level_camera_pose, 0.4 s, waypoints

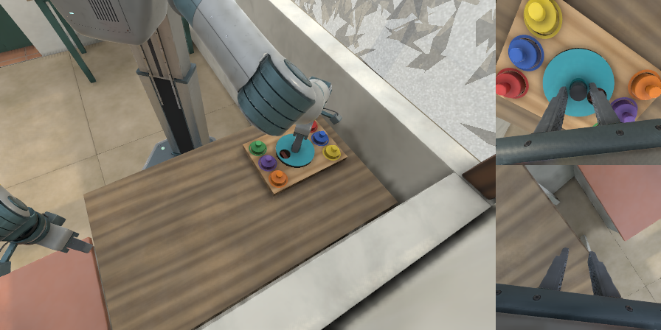R -455 705 134, 0 100 0, -96 0 28, 38. L 209 731 514, 0 100 0, -36 0 -93, 43. Base. Camera 804, 3 87 50, 100 -3 0
R386676283500600500404500528038 L552683379500600500464500407043 B500500500

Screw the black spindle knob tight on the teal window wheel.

L552683378500600500511500401036
